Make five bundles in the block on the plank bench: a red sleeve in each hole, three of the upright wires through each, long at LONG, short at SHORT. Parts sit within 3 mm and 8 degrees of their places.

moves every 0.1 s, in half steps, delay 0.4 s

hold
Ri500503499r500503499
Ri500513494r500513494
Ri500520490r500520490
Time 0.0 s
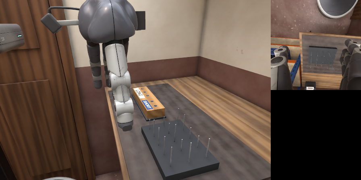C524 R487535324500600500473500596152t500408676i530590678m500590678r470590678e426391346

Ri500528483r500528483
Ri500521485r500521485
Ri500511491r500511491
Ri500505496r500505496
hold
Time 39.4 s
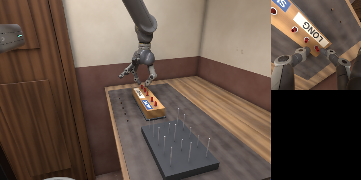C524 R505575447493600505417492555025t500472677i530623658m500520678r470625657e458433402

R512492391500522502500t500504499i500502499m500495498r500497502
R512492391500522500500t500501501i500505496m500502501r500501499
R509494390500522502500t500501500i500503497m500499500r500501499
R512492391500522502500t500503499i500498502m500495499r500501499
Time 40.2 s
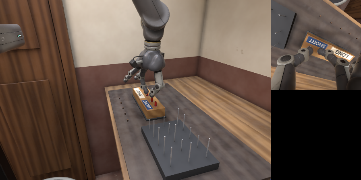C524 R511568398494599509439490579011t500480675i530624658m500515677r470622660e459420374

R511492389500520500500e494500442
R512492391502518500500e492502445
R512492391502518500500e492506445
R509494390500518500500
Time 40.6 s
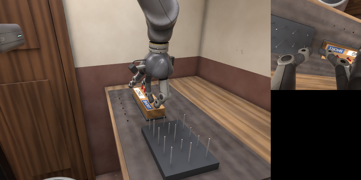C524 R513566374495599510454489588013t500480676i530622660m500516678r470621660e458419361

R512496391500516500500
R510502398500512502500
R509512418500508500500
R505522449
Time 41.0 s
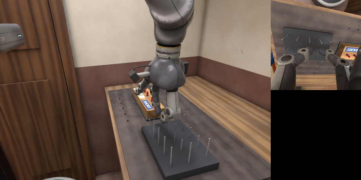C524 R516564349497599512467488594013t500480676i530622659m500517678r470621660e456419348

R501520476
R501510492498500500500
hold
hold
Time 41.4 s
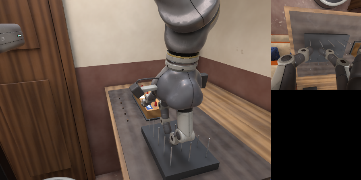C524 R519565330497599512475487596013t500480676i530622659m500517678r470621660e455424337

hold
R500508502
R500520502
R502524500
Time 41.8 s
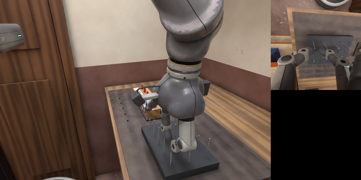C524 R519568327497599512475488596013t500480676i530622659m500517678r470621660e456426335

R502522500
R500514500
hold
hold
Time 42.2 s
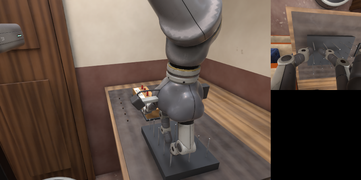C524 R519571327497599512475488596013t500480676i530622659m500517678r470621660e457428335

Rt500505500i500503497m500496500r500504496
Rt500506500m500495500
Rm500495500
Rt500506500i500503497m500495500r500504496
Rt500506500m500495500
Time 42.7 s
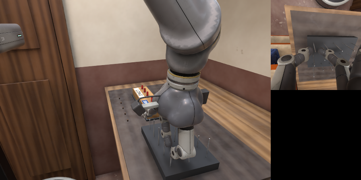C524 R519573327497599512475488596013t500480676i530622659m500517678r470621660e458430334

Rt500501500m500499500
Rt500503498i500502498m500494497r500503497
Rt500505497i500499501m500490495r500499500
R500498500t500506497i500494504m500490495r500495504
